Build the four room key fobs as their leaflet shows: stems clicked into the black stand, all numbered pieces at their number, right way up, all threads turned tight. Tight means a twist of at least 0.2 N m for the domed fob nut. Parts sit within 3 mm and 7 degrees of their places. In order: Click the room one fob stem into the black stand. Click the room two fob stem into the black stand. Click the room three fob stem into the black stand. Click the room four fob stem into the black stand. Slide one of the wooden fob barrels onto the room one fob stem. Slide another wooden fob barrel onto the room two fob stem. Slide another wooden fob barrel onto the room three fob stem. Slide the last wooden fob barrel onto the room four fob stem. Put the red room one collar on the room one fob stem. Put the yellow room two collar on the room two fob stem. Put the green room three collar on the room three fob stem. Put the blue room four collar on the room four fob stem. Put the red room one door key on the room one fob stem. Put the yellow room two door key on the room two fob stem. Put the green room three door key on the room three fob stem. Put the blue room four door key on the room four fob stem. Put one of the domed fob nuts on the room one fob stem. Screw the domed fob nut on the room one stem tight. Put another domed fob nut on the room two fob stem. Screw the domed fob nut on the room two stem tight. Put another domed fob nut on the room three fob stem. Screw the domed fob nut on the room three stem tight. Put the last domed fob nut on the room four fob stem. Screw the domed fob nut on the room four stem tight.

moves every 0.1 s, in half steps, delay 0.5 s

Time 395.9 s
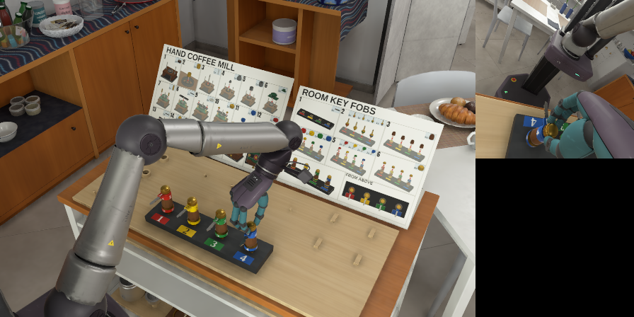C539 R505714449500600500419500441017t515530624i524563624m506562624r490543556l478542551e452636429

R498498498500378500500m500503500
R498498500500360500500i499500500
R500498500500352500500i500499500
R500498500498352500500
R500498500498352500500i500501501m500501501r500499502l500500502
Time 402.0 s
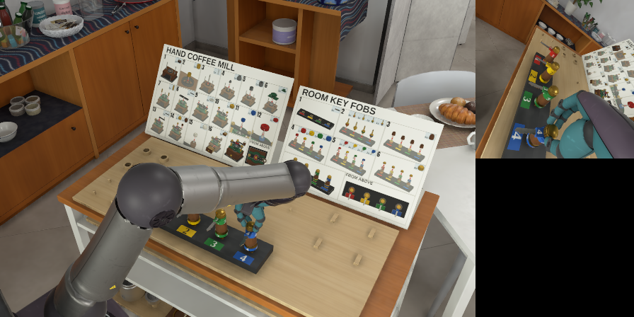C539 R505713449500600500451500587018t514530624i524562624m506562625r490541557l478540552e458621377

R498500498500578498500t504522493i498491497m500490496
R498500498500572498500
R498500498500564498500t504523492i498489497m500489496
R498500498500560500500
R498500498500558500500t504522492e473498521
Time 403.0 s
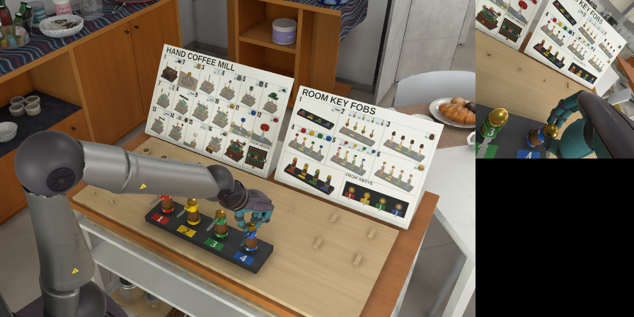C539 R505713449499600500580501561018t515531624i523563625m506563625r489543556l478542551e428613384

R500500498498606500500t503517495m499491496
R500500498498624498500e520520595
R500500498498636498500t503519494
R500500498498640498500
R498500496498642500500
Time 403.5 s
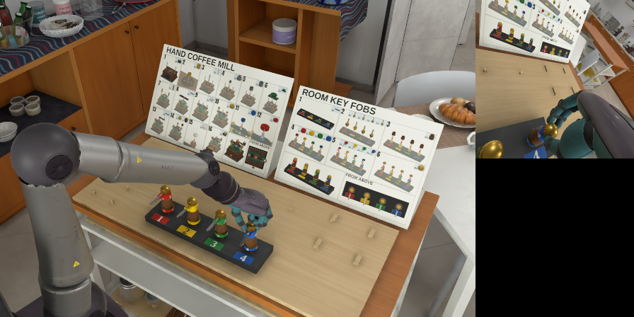C539 R505713449499600500599501515018t515531624i524563625m507564625r489543556l478542551e426614390

R498500496498640500500
R498500496500640502500
R498500496500640502500
R498500496500640502500
R500500496500640502500
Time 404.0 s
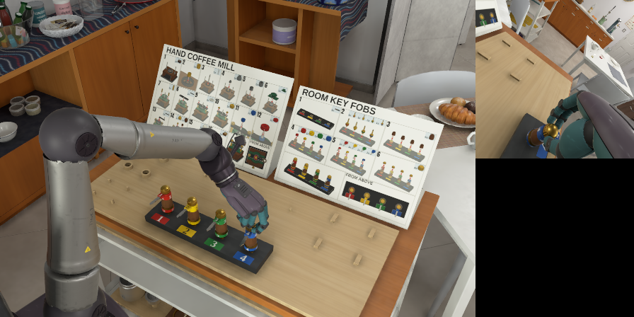C539 R505713449500600501570500429018t515530624i523563625m506563624r489543556l478542551e432620412

R500500496502640502500t502521493i498491497m500492497
R500500496502624502500
R498500496502580502500
R498500496502538502500t502521493i499491497
Rt502521493
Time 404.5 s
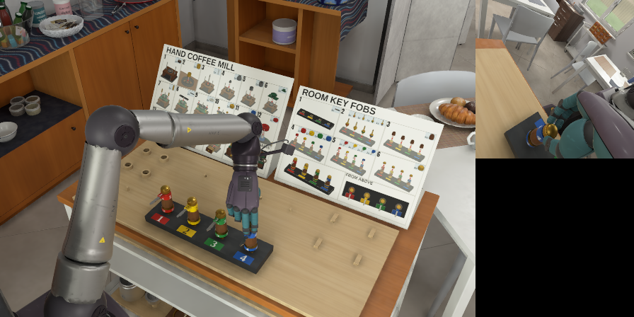C539 R505714449501600500473500404018t516530624i523563625m506562624r489543556l478542551e444632429

hold
hold
R498498496500496500500t501513496i499495498m500495498
R498498496500488500500t500502500i500499500m500499500
R498498498502466500500t500498500i500502500m500502500
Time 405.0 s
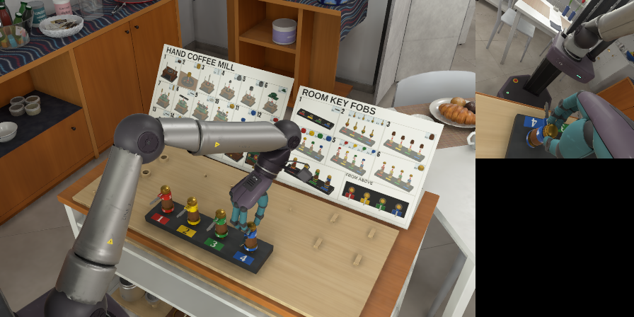C539 R505714449500600500420500440018t515530624i523562625m506562624r489543556l478542551e451636430

R500498498502440502500t500497500i500504500m500504500
R500498498502404502500t500498500i500504500m500504500e466478488
R500500498500378500500
R500498500500360500500t500499500i500501500
R500498500500354500500i500501500m500502500r500498504l500499503
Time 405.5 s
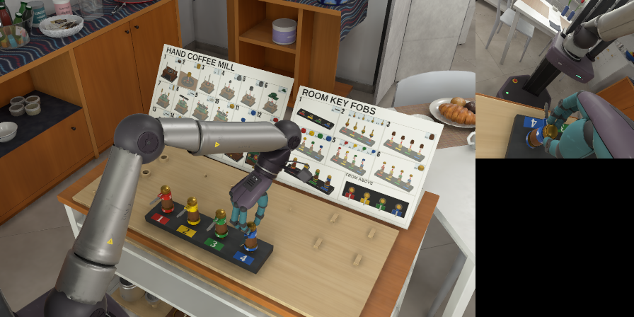C539 R505713449500600499424500435021t515527625i524563625m506563625r489543556l478542551e450636430

R500498500500350500500
R500498498500350500500i500502501r500499503
R500498498500350498500m500501501r501497504l501499505
R500498500502350498500
R498498500502350500500r501498504
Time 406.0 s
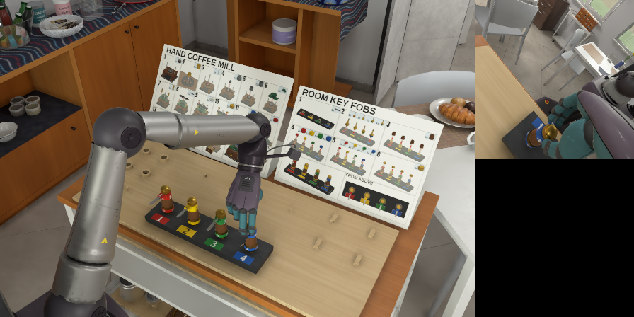C539 R505713449499600500499500400027t516525625i524567625m506567625r490543556l478541551e440628425

R496498500502354500500r500500502l500500502
R496498498500374498500
R498498498502396498500r500501501l500500501
R498498498502412498500r500501501
R500498498502420498500r500501502e502496456
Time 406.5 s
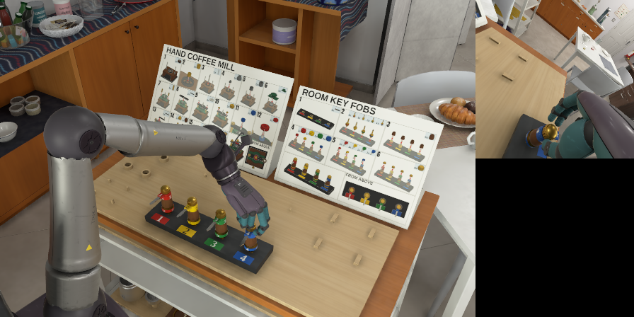C539 R506713449499600500589501455029t515525624i524569626m506569626r491539563l478540558e428616403

R500498498502428498500l501499501
R502496496502436498500
R500498498502440500500e517500477
R502498498502442500500
R502498498502440500500
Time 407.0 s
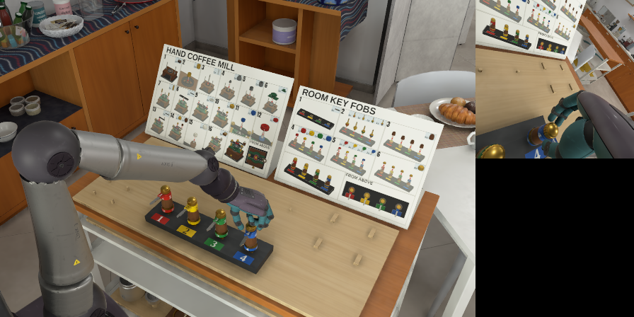C539 R505714449499600499595501532029t515525624i524569626m506569626r491540565l478540559e425613388

R502498498502434500500e537504480
R500498500502430500500
R500496500504428498500
R500496500504418500500
R500496498502396500500
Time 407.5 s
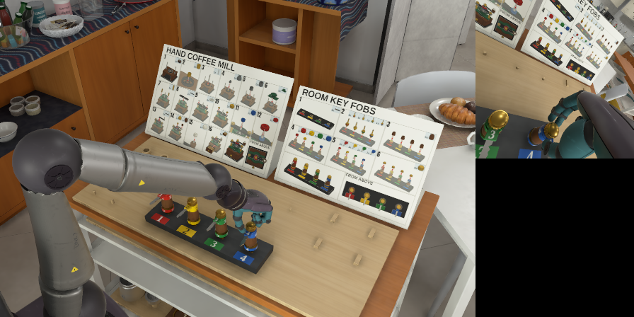C539 R505714449499600499571501570029t515525624i524569626m506569626r490540566l479539560e429613383

R500498498502374500500
R500500498502360500500
R500500496502354500500
R500500496500352500500
R500502496500352500500
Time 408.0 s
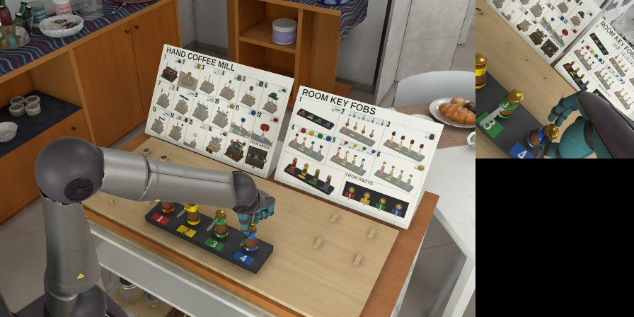C539 R505713449500600499520501598029t515525624i524569626m506569626r490540566l479539560e441615380

R502502496498352500500
R502502496498352500500
R500502496496352500500
R500502498496352500500
R500500498496352498500
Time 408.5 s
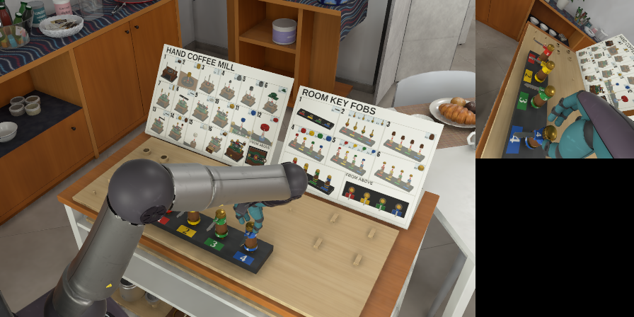C539 R505713449501600501424500565029t516524625i524569626m506569626r490540566l479539560e467627380

R500498500496368498500
R498498500496412498500
R500498500496456498500
R500500498
hold
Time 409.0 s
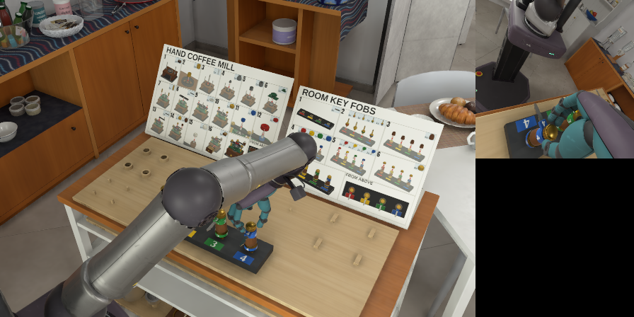C539 R505713449499600502408500461029t516524625i524569626m506569626r490540566l479539560e481639393

hold
R498500498500500500500
Rt499503500i500497500m500497500
Rt499505500i500494500m500494500
Rt500505500
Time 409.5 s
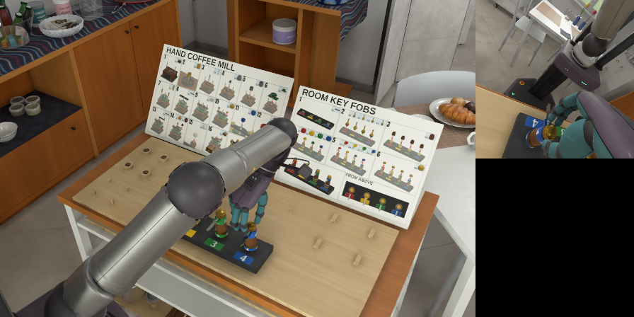C539 R505713449500600500429500429029t516524625i524569626m506569626r490540566l479539560e480640398

R500498498500502500500t500503499i500499499m500499499
Rt501511497i499497498m500497498r500500499l500501498
R498498498500512500500t502520493i499493497m500493496r500500497l500500497
R498498498500524500500t503529489i498488496m499488495
R498498498500558500500t503531487i498486495m499487494r500500497l501500497
R498498498500594500500t503531487i498486495m499487494r500500497
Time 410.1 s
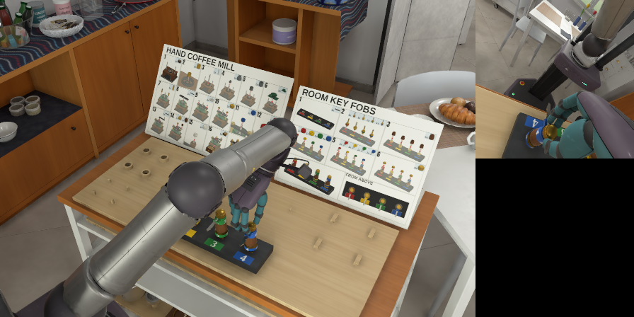C539 R505713449500600500429500429022t515527625i524564626m506564626r490540566l479539560e480640398

R496498498500624500500t504531487i498486495l501501498
R496498498500636500500t504530488r499500497l500500498
R496498498500642500500t504529489i498487496m500488495l500500498
R496498500500642500500t505527490i498489497m500489496r500500497l500500498
R498498500502644500500t505525491i499490497m500490496l500501498
